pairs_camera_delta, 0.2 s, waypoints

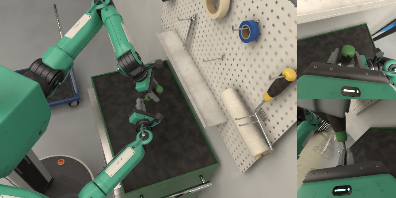R -39 12 1201, -14 -75 64, 81 29 51, 5. L 36 -24 1124, 51 55 66, -13 81 -57, 51. Camera 1168, 5 -57 -82

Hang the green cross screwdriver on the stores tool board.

R: position x=+0 y=+0 z=+0 rotation rx=+1.3 ry=-8.8 rz=+6.2 grip=-5 | L: position x=+12 y=+9 z=+10 rotation rx=-1.8 ry=+9.4 rz=-6.7
